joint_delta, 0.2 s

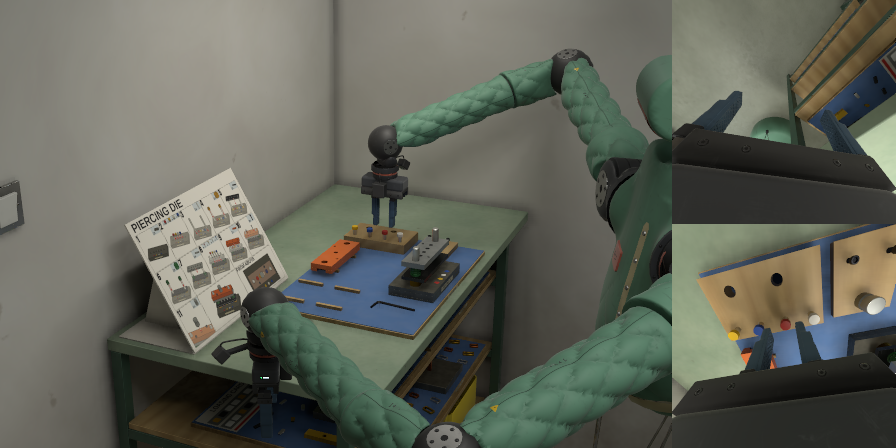R joints 6 106 -20 111 100 -71 -50, 568 -678 88, 0 0 -100, -91 42 0, 32. L joints 71 33 -75 95 74 -96 59, 814 91 -3, 0 0 -100, 0 -100 0, 110. Torso joints 586. Base. Camera 681 1643 960, 0 -94 -35, -100 0 0

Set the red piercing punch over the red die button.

R500499498501498502501500 B500500500
